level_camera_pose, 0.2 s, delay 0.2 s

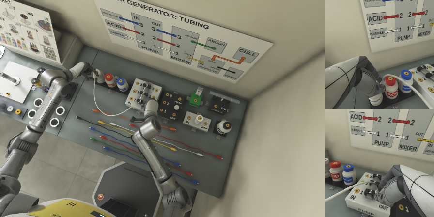R -104 1101 286, -40 88 25, 39 -8 92, 0, tips 17 39 134, 17 61 136, 7 48 68, -11 47 60. L -365 1062 434, 46 88 -8, -33 9 -94, 0, tips 17 -39 135, 17 -61 136, 7 -49 68, -11 -47 60. Base. Camera 1231, 0 97 23, 100 0 0
R474775322460588525539492592000t500500500i500500500m500500500r500500500 L409765359546588492467509406000t500500500i500500500m500500500r500500500 B500500500

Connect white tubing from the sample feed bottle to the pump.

R458778333450582527546499589000t504525490i505475489 L405764368555582486473502404000t503480493i503520492
